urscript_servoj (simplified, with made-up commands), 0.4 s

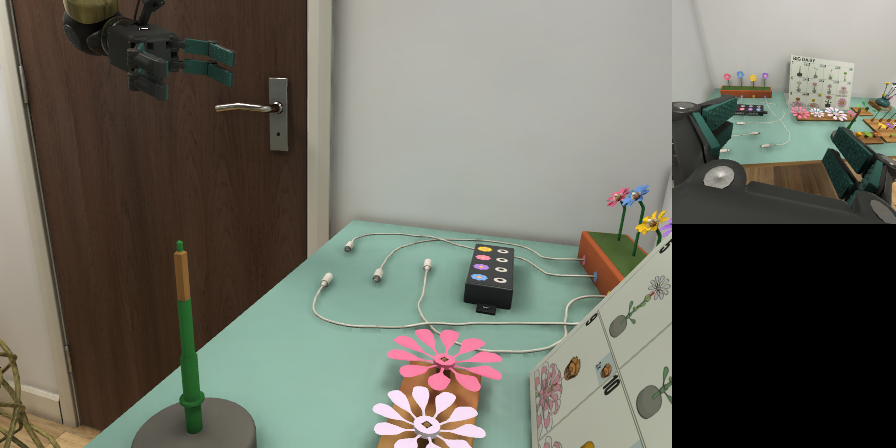R joints 131 -11 70 126 78 111 161, 513 147 283, 86 -41 -30, -47 -87 -14, 112. Torso joints 595. Camera 755 -527 284, -8 95 -29, 100 8 2
servoj([2.2944, -0.1837, 1.2196, 2.1915, 1.3649, 1.9396, 2.8064])
rq_move(0)
set_torso([0.595])

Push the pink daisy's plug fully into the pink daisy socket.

servoj([2.3166, -0.1808, 1.2026, 2.1962, 1.3596, 1.8849, 2.7483])
rq_move(91)
